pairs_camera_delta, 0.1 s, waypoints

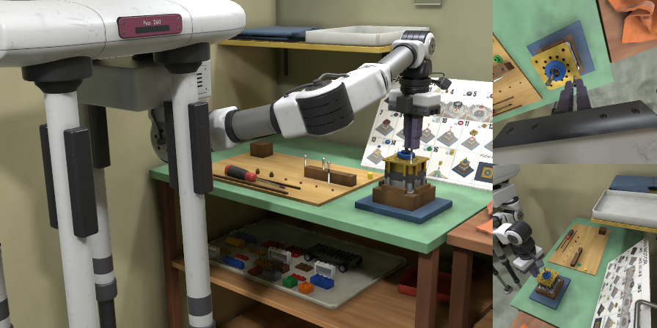R 383 -48 1461, 2 96 27, 61 20 -76, 8. Base. Camera 1309, -2 -96 -27

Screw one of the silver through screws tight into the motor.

position x=+0 y=+6 z=+2 grip=-8 | base forward=+0 left=+1 turn_left=+0.0
